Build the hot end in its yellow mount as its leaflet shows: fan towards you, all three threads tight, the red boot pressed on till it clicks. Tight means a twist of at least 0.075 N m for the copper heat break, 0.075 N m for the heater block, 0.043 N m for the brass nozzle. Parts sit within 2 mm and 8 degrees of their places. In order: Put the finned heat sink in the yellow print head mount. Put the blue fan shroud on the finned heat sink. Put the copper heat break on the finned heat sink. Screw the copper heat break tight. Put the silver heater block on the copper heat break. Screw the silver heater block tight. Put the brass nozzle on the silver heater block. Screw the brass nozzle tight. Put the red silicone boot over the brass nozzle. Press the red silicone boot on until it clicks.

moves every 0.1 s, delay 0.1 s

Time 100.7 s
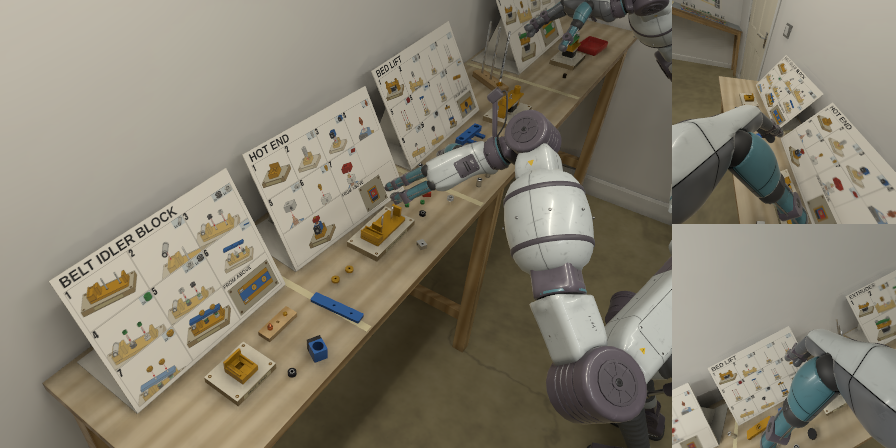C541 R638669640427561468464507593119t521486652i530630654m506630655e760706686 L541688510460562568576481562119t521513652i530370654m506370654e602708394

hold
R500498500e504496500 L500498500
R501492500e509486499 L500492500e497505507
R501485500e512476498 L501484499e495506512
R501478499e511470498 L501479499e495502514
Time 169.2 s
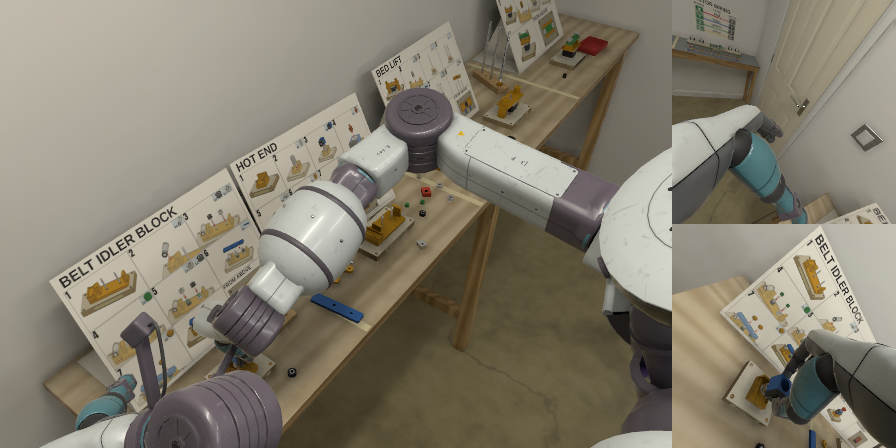C541 R452729428521594528421499562020t522530653i522586655m508556579e534643480 L427649338458562566574481564119t521513652i530370654m506370654e487698248

R500503503
R500503503
R500503503
R500502502
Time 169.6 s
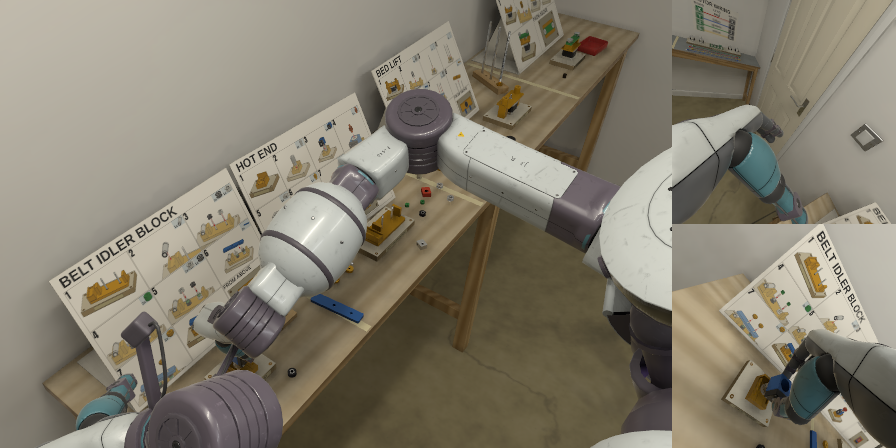C541 R452730429521594528421499562020t522530653i522586655m508556579e535644481 L427649339458562566574481564119t521513652i530370654m506370654e487698248

R500502501
R500502499
hold
R500501499
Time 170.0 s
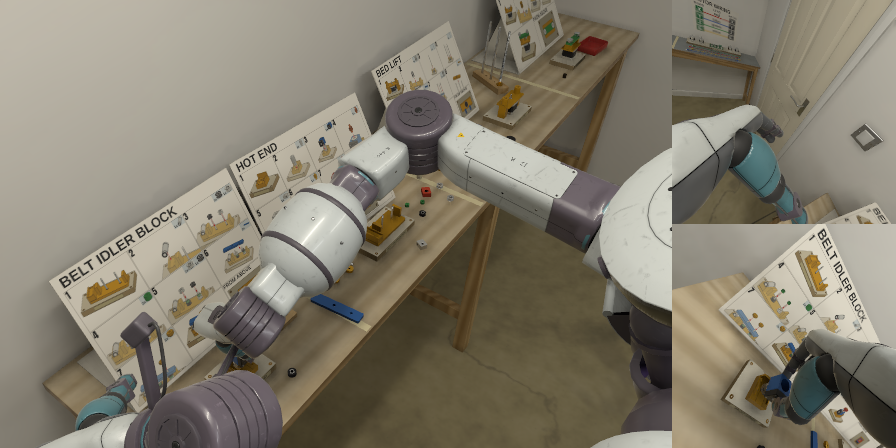C541 R452731429521594528421499562020t522530653i522586655m508556579e534645480 L427649339458562566574481564119t521513652i530370654m506370654e487698248

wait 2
R500503500
R500507499
R500509500
R500508500e498501498
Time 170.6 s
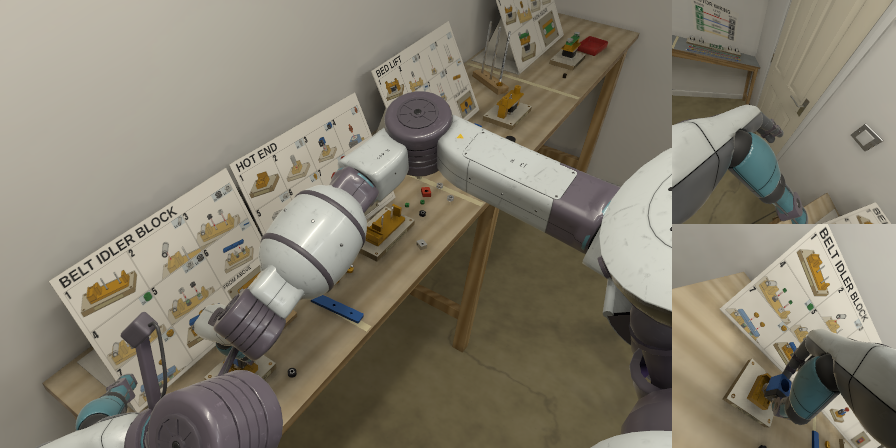C541 R452733429521594528421500562020t522530653i522586655m508556579e534646480 L427649339458562566574481564119t521513652i530370654m506370654e487698248

R500507500
R500507500
R500507500
R500505500
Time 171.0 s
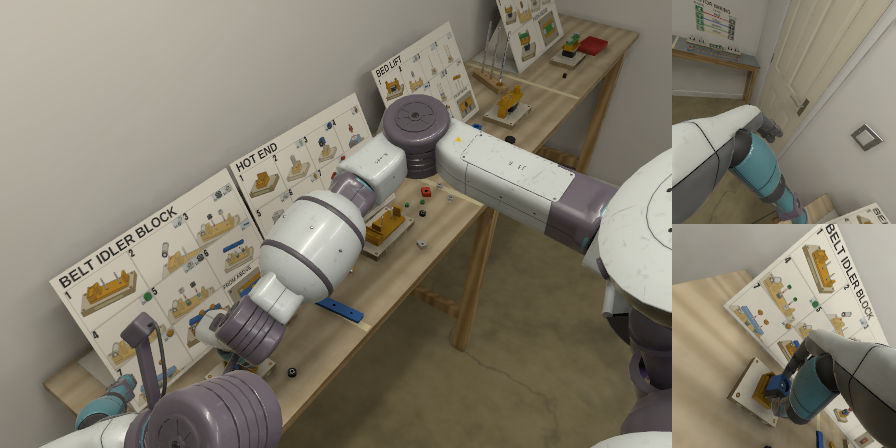C541 R452736429521594528421499562020t522530653i522586655m508556579e534647480 L427649338458562566574481564119t521513652i530370654m506370654e487698248

R500504500
R500503500
hold
R500501500
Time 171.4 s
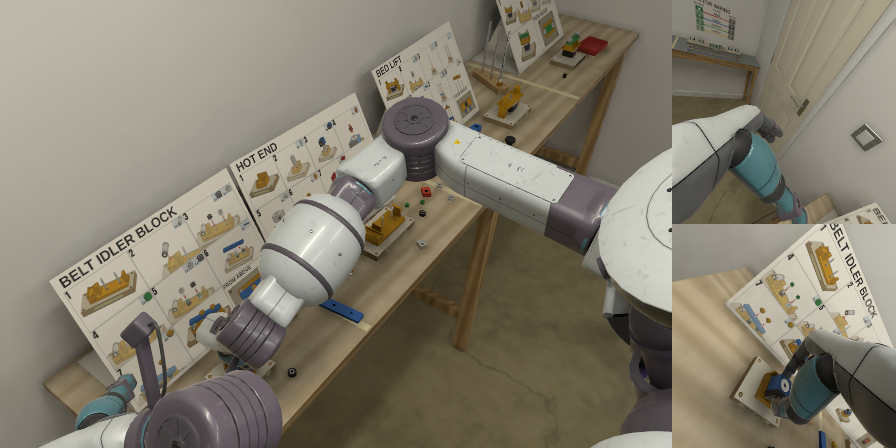C541 R452737429521594528421499562020t522530653i522586655m508556579e533648480 L427649339458562566574481564119t521513652i530370654m506370654e487698248

hold
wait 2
Rt500506499i501494499
Rt499500500i500499500
Rt500499500i500501500
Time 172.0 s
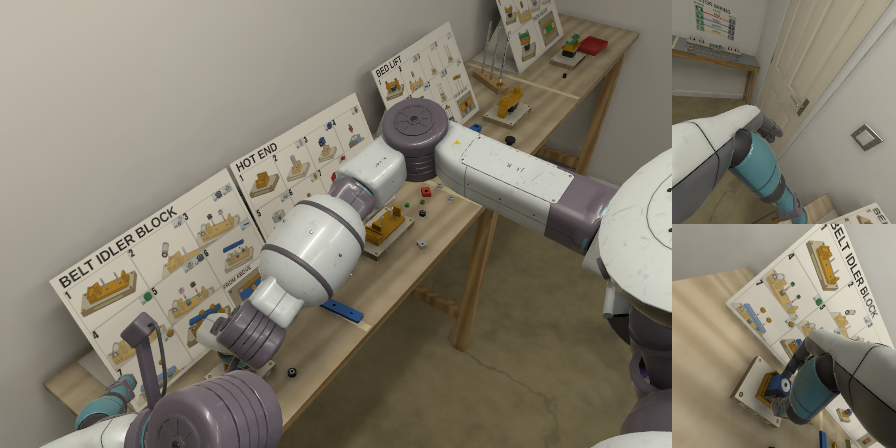C541 R452737429521594528421499562021t521529653i522586655m508556579e533648480 L427649339458562566574481564119t521513652i530370654m506370654e487698248

hold
Rt501499500i500501500
Ri500501500
Rt500495500i499505500m500500501
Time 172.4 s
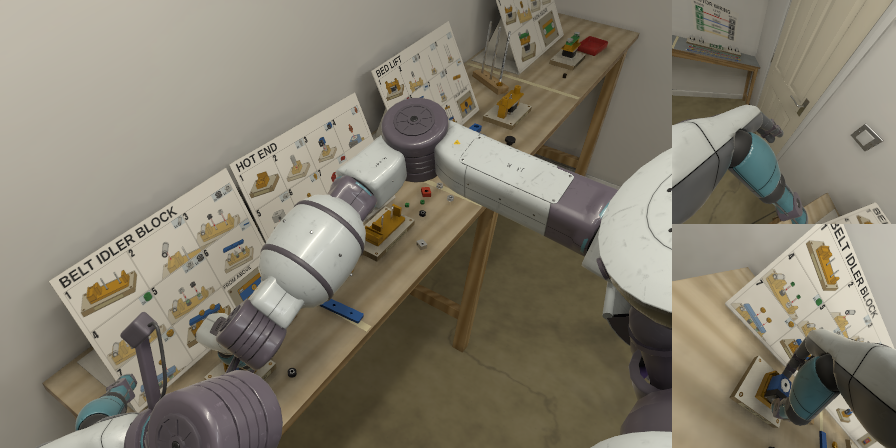C541 R452737429521594528421499562023t522528653i522588655m508556579e533648480 L427649339458562566574481564119t521513652i530370654m506370654e487698248

Rt500494500i499506500m500499506
Rm500498509
Rt500498500m500499509
Rm500500507
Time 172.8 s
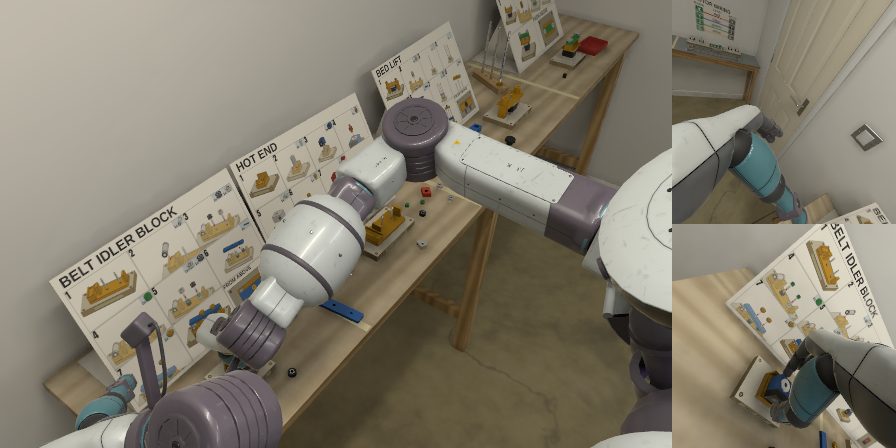C541 R452737429521594528421499562031t522522653i521594655m508554588e533648480 L427649339458562566574481564119t521513652i530370654m506370654e487698248

Rm500501505
hold
hold
Rt500499500i500502500
Rt500491501i500510501
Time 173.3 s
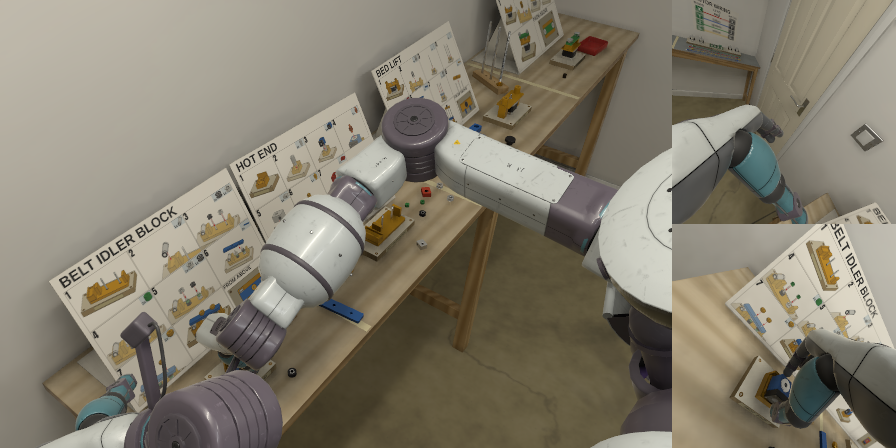C541 R452737429521594528421499562032t522522653i521594655m508555592e533648480 L427649339458562566574481564119t521513652i530370654m506370654e487698248

Rt500479502i500521501
Rt500472500i500529498
Rt501478499
Rt500485497i500513497
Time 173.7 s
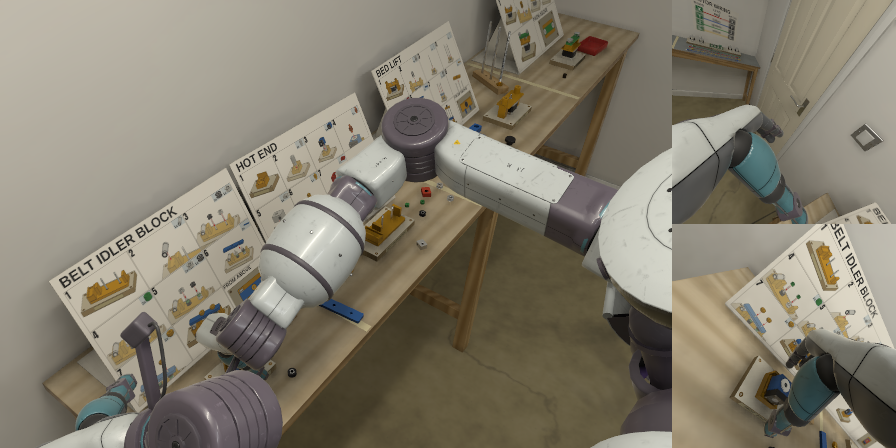C541 R452737429521594528421499562071t521497655i521621655m508555592e533648480 L427649339458562566574481564119t521513652i530370654m506370654e487698248

hold
hold
hold
hold
R500495500t500506501i500491502
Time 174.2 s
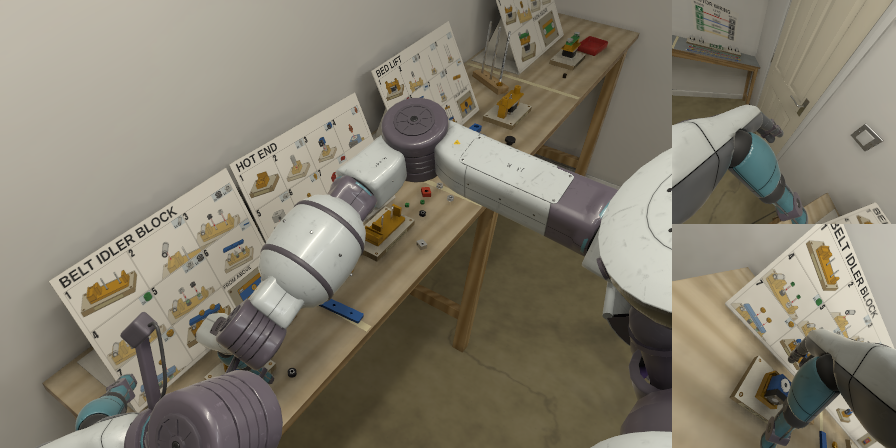C541 R452737429521594528421499562085t522487652i521629653m508555592e533648480 L427649339458562566574481564119t521513652i530370654m506370654e487698248

R500489500t500509501i500488502
R501480502500498500500t500511501i500487501
R502476505500494500500t500510500i500489500e509483508
R505481513500487500500t499511500i500490500e520483520
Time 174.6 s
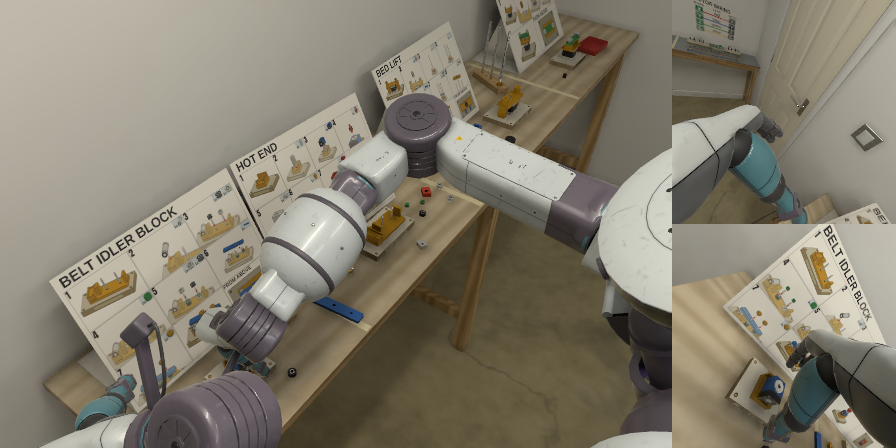C541 R452731430520594529419499559064t522499653i521613654m508555592e536644482 L427649338458562567574481564119t521513652i530370654m506370654e487698248

R509491520499480500500t500511500i500490498e530486529
R512501527499476500500t500510499i501490492
R512503528498475500500t501510494i502490487
R513508527498475500500t502511486i503491484
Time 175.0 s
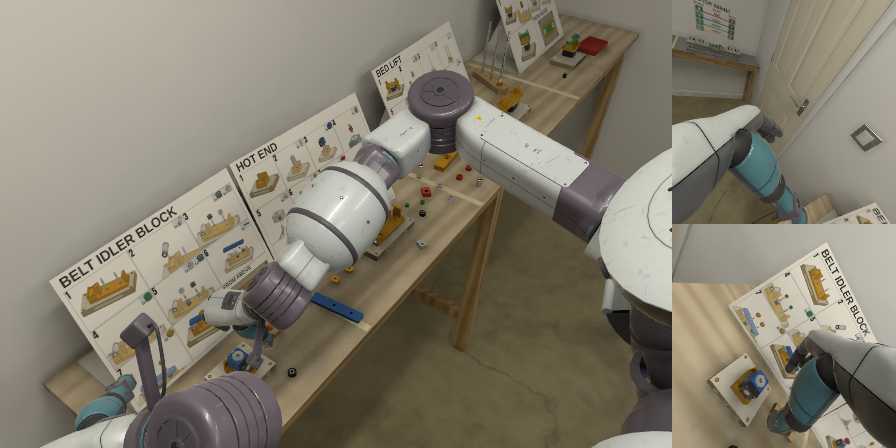C541 R455729439511594533405500532043t522513652i523598646m508555592e549640494 L427649339458562567574481564119t521513652i530370654m506370654e487698248

R512509527498474500500t502510482i502492489e546503534
R511510527498474500500t501507487i501491495e546502531
R511511527497474500500t500505494i500496499e546503528
R511513526497475500500t500504498i500496500e543505524
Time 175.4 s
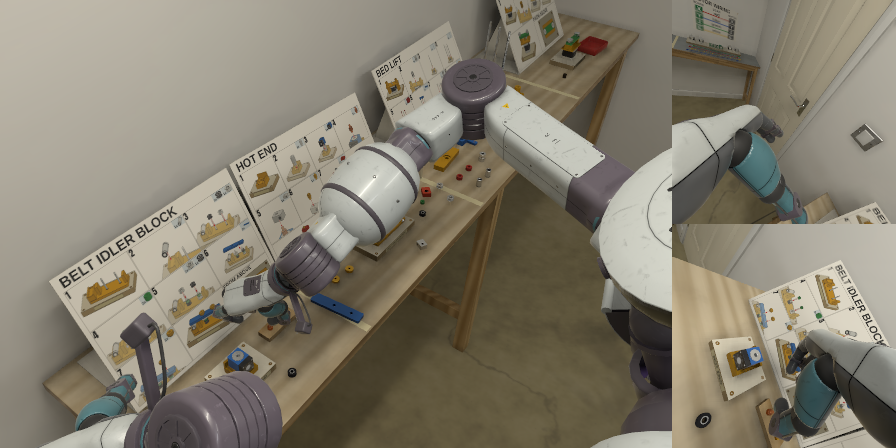C541 R459733450499594533400500497026t524525634i525587635m508555592e566641506 L427649338458562567574481564119t521513652i530370654m506370654e487698248

R510514525498477500500i500498500e540504521
R508515521498480500500e529505514
R506515516498484500500t500503500e520503509
R504512510498490500500t500501499i500499499
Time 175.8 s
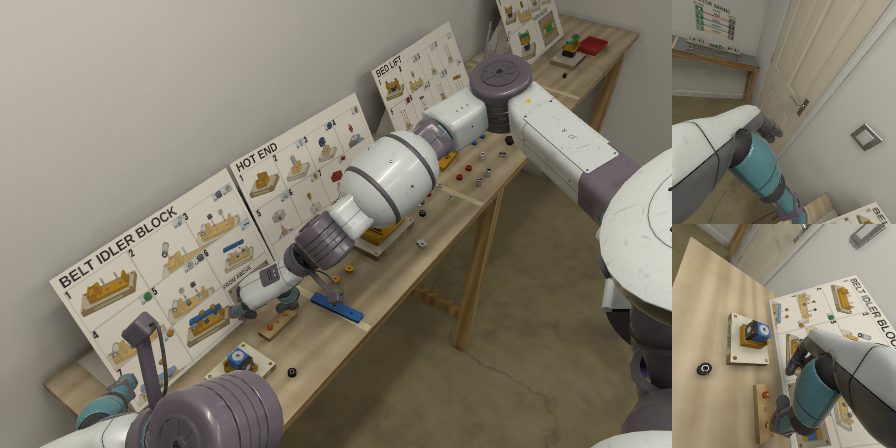C541 R462738458490595530405500469022t524528633i525586635m508555592e579643513 L427649339458562567574481564119t521513652i530370654m506370654e487698249

R502508505499495500500t500503499i500497499m500500498
R501506501t500502500i500501500m500500501
R500502500500499500500t500501500i500499500m500499500
Ri500502500m500500501
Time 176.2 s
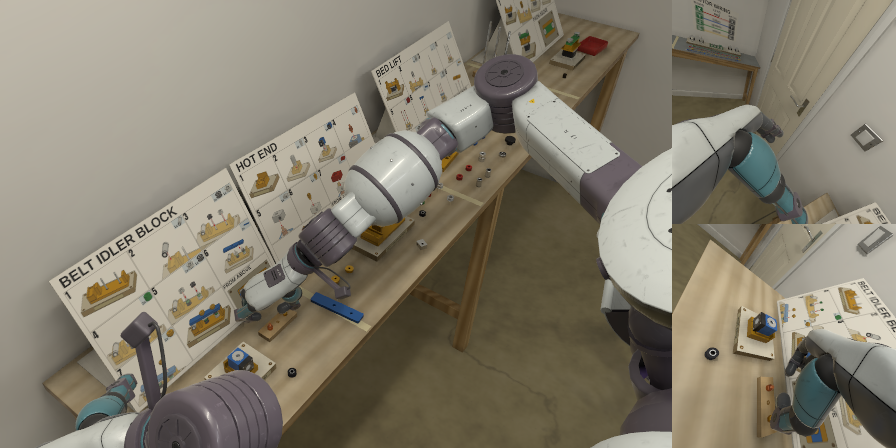C541 R463741459489595529407500464019t524530633i525585635m508554593e580643513 L427649339458562566574481564119t521513652i530370654m506370654e487698249

Ri500501500
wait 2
R500506501494500497500t500503500i500497500
R499513501488500495500t500504500i500495500
R499518502484500494500t500504500
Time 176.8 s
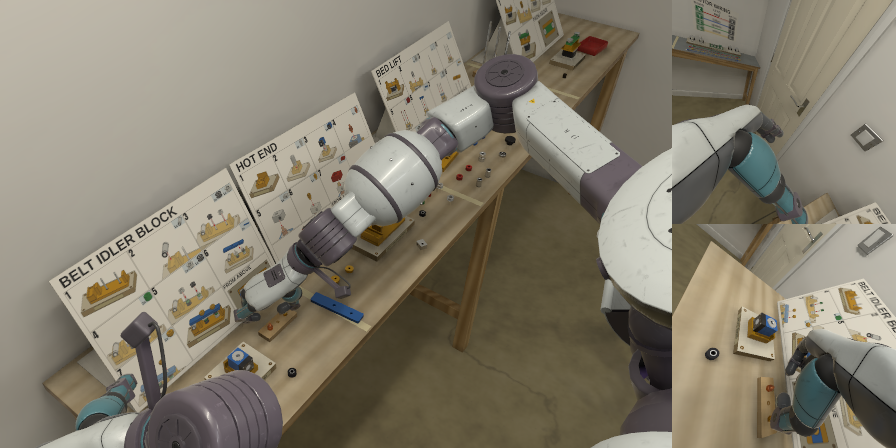C541 R463742459491597524407500464017t524532633i525584635m508555593e580643513 L427649338458562566574481564119t521513652i530370654m506370654e487698248

R499520501484500494500t500503500i500496500
R499519502486500495500
R499516501488500496500t500502500
R500510501493501497500t500498500e497503499
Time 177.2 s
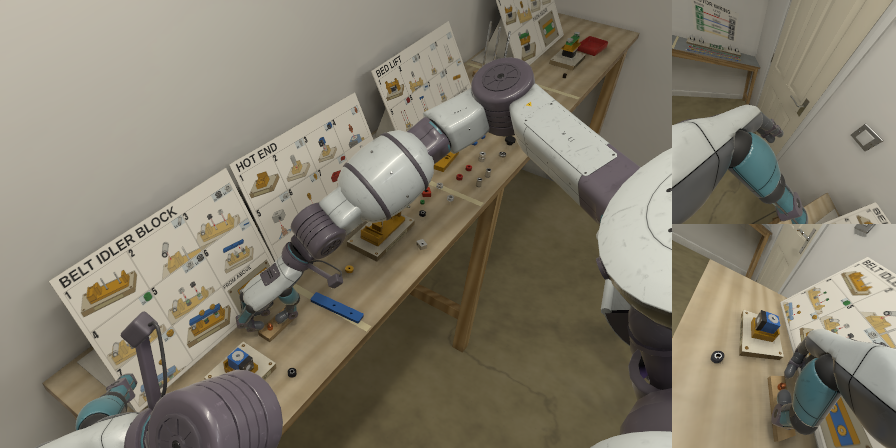C541 R463750459498600504407500464011t524535633i526579635m508555593e579646513 L427649339458562566574481564119t521513652i530370654m506370654e487698249

Rt500499500i500498500m500500497
R500501499500500500500t500501500m500500501
Rt500504500i501496500m500500501
Rt500504500i501496500
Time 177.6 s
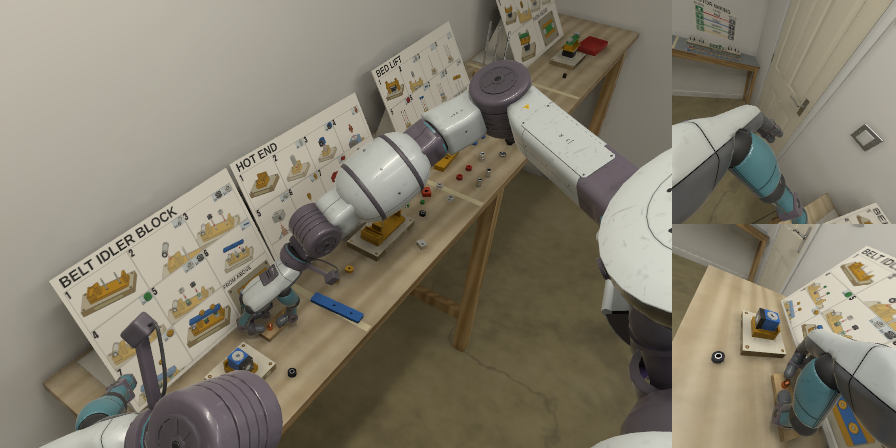C541 R463751458500600500407500464010t524536633i526577635m508554592e578646513 L427649338458562566574481564119t521513652i530370654m506370654e487698248

Rt500504500i500496501
Rt500503500i500496501
Rt500503500i500496501
Rt500503500i501495500
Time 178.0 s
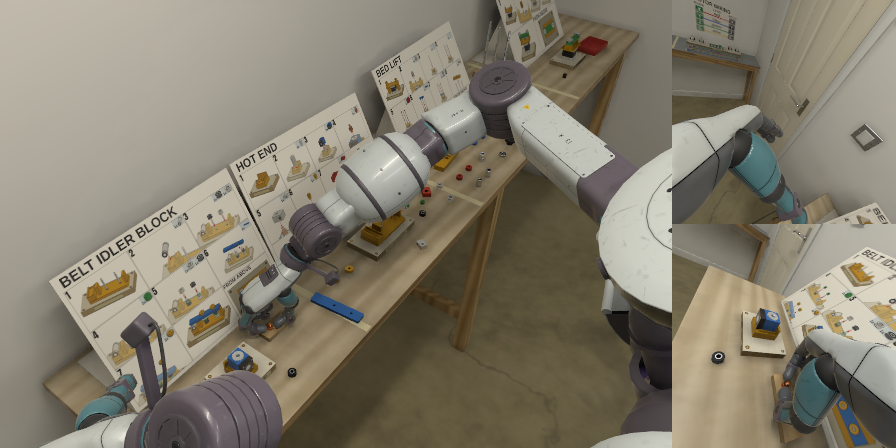C541 R463751458500600500407500464003t524540633i527572635m508555593e578646513 L427649338458562566574481564119t521513652i530370654m506370654e487698248

R501502501t500504500i501495500
Rt500501499i500500499
Ri500499499m500500497
Rm500499496
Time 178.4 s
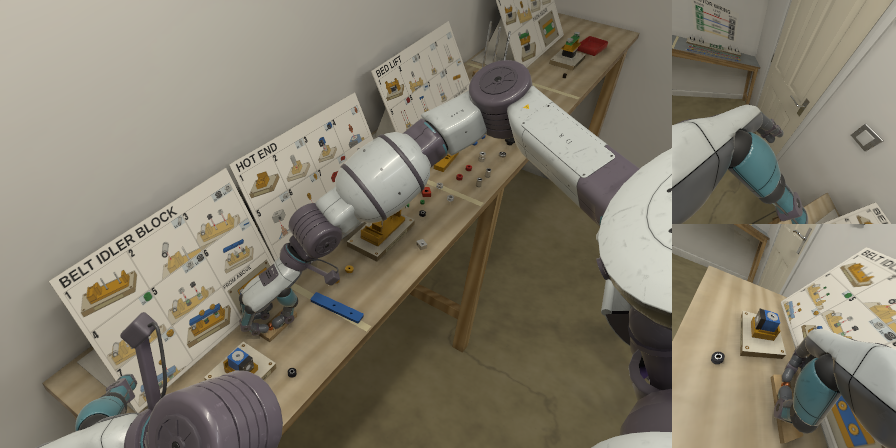C541 R463751458500600500407500464001t524542633i527571635m508555593e579646513 L427649338458562566574481564119t521513652i530370654m506370654e487698248

Rm500500496
Rm500500496
hold
Rm500500498
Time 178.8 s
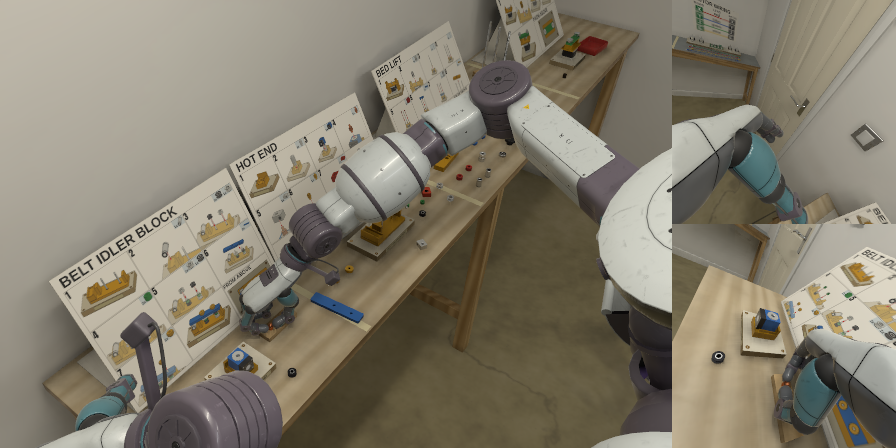C541 R463751458500600500407500464001t524541633i527571635m509554587e579646513 L427649338458562566574481564119t521513652i530370654m506370654e487698248

R500498500
R500493500
R502487499500497500500t500502500i500498500
R504484496500492500500
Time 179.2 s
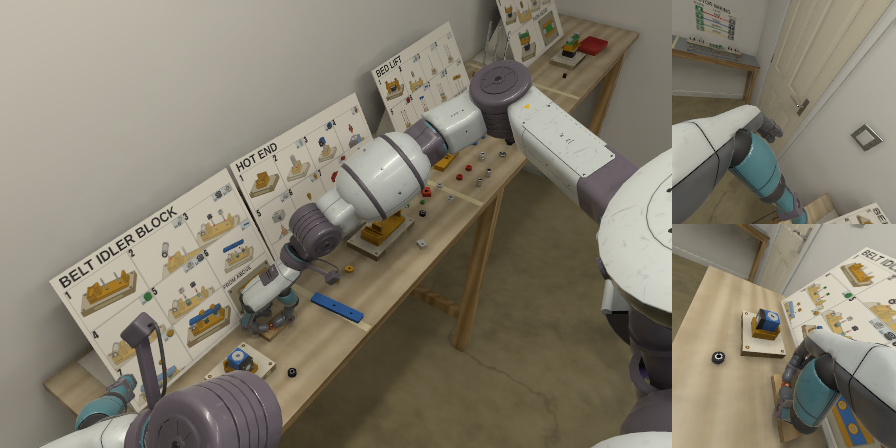C541 R463750458500600500407500464000t524541633i527570635m509554586e579645513 L427649339458562566574481564119t521513652i530370654m506370654e487698249

R506483491500485500500
R507485487499479500500t501502499i501497499
R507488485499475500500e501511501
R504489485499473499500
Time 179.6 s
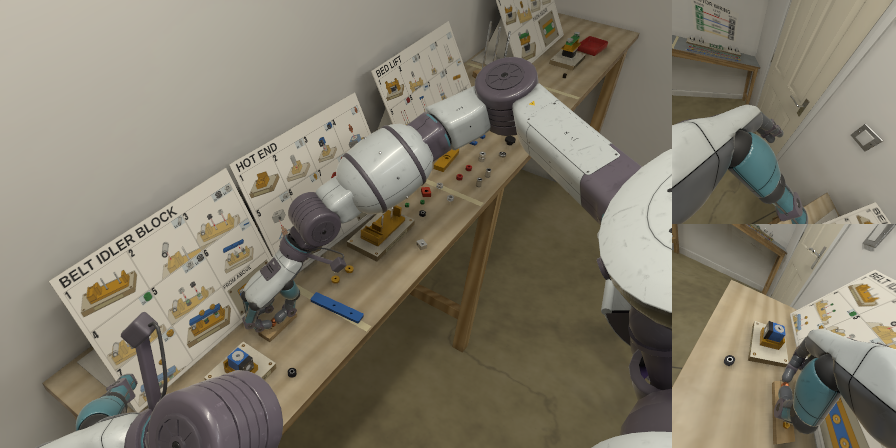C541 R465743455499600500417500444000t524542633i527570636m509554586e581647514 L427649338458562567574481564119t521513652i530370654m506370654e487698248

R501490484500471499500
R499492484500471499500
R497492485499471500500e481516492
R495492486499471499500e476512489
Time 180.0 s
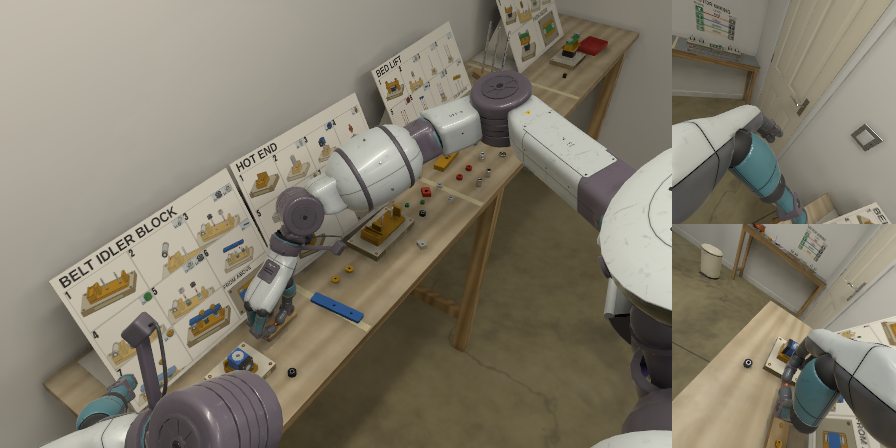C541 R466739448499600500445500416000t525542633i528569636m509554586e576654512 L427649339458562566574481564119t521513652i530370654m506370654e487698248

R494493487500471499500e471510486
R492493487500471499500e468509483
R491494487500471499500e467507481
R490494488500471499500e464505478
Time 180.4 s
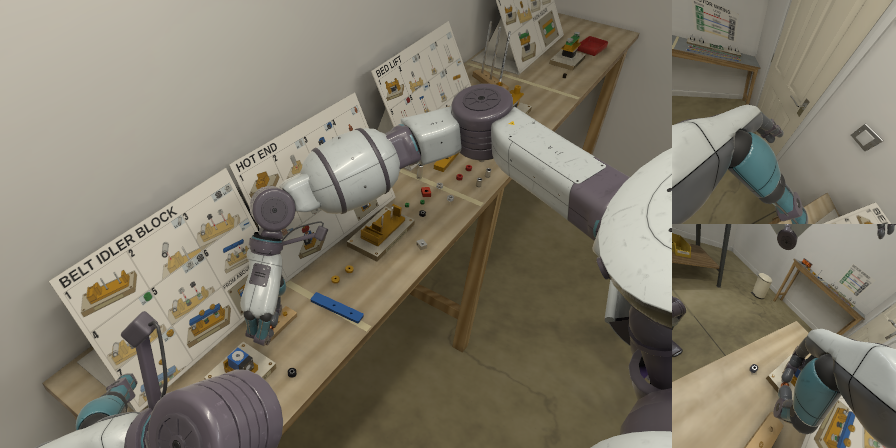C541 R464736443499600499483499402000t525542633i528569636m509554586e565657506 L427649339458562566574481564119t521513652i530370654m506370654e487698248

R490495488500471499500e463504476
R489494489501471499500e463502474
R489495488501471499500e461501471
R488495488501471499500e462500469
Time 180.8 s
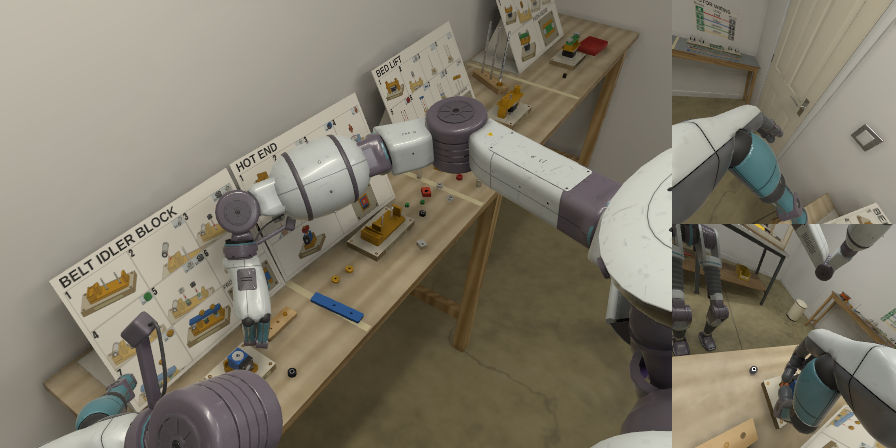C541 R460734439499600499523499403000t525542633i528569636m509554586e551658496 L427649339458562566574481565119t521513652i530370654m506370654e487698248

R488495488501471499500e463499467
R487496488501471499500e464498465
R487497488502472500500
R487498488502473500500
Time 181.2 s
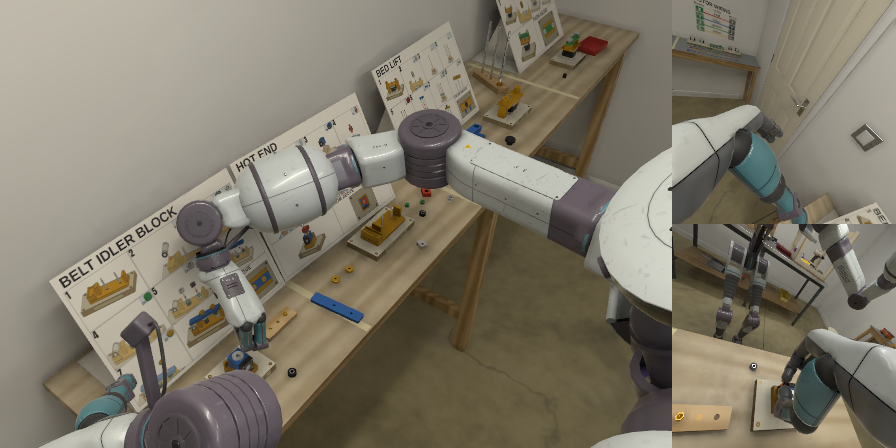C541 R455732434500600498559499419000t525542633i528569636m509554586e537658484 L427649339458562566574481565119t521513652i530370654m506370654e487698248

R489500489502475500500
R492503491501479499500e479499473
R495506494501485499500
R498506497502490500500
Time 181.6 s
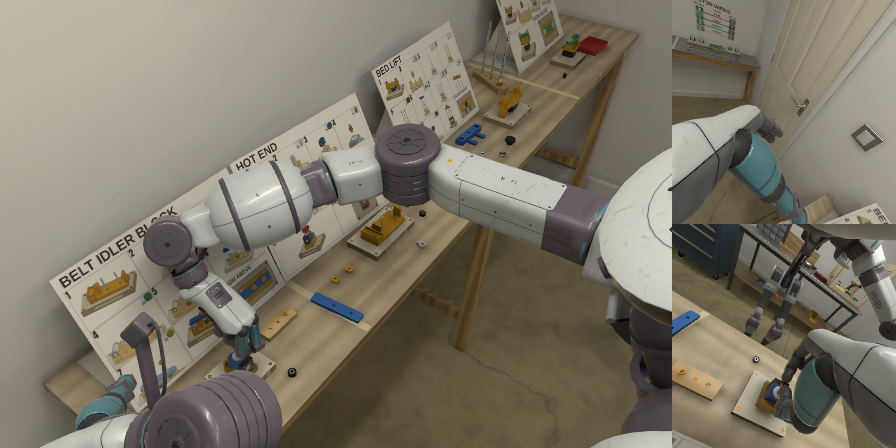C541 R451732430500600499582499442000t525542633i528569636m509554586e528658473 L427649338458562566574481564119t521513652i530370654m506370654e487698248

R499505499
R500502499501498500500
hold
hold
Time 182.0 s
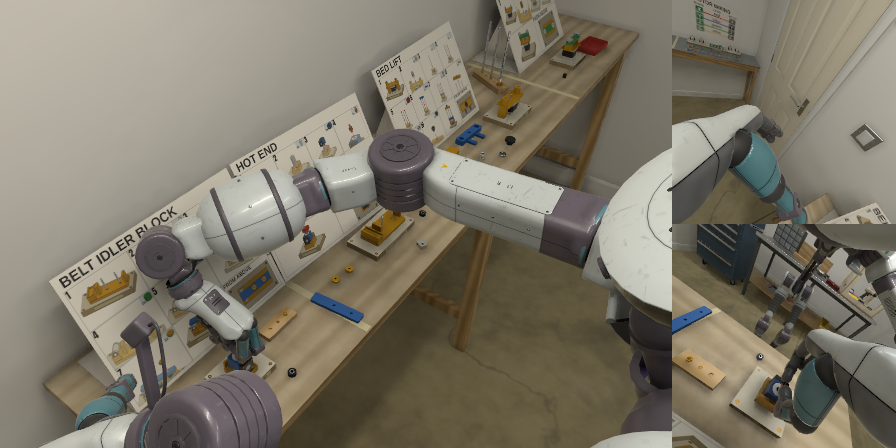C541 R451734429500600500585500448000t525542633i528569636m509554586e527659472 L427649339458562566574481564119t521513652i530370654m506370654e487698248

hold
hold
R501505502
R501509504
R501510503
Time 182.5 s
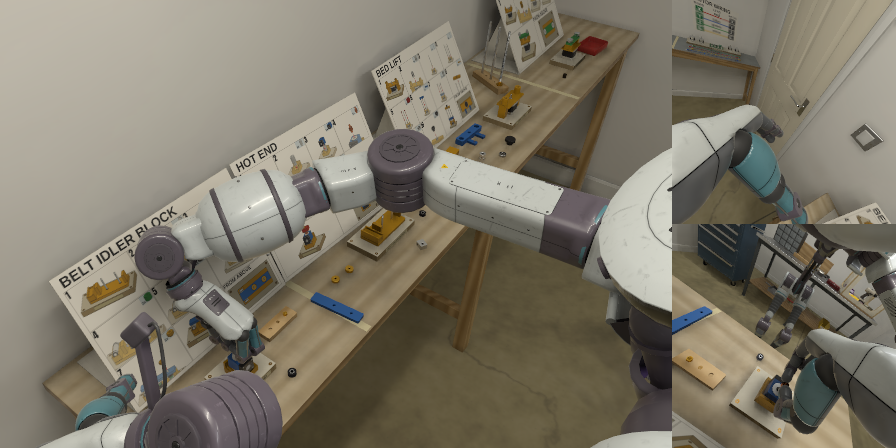C541 R451735430500600500585500448000t525542633i528569636m509554586e527660472 L427649338458562566574481564119t521513652i530370654m506370654e487698248

R500505500
R501503498
R501502498
R501502498
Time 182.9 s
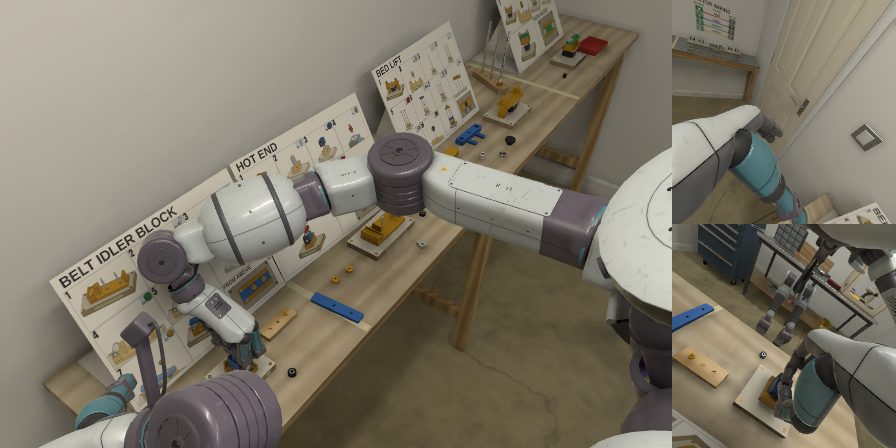C541 R451737430500600500585500448000t525542633i528569636m509554586e528661472 L427649339458562566574481564119t521513652i530370654m506370654e487698248

R501503499
hold
R500503500
hold
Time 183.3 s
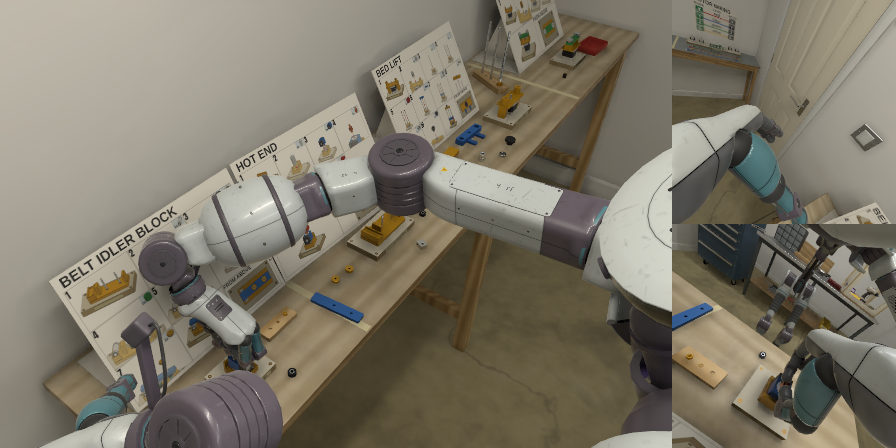C541 R451737430500600500585500448000t525542632i528569635m509554586e528661472 L427649339458562566574481564119t521513652i530370654m506370654e487698248

hold
hold
hold
hold
R501500501
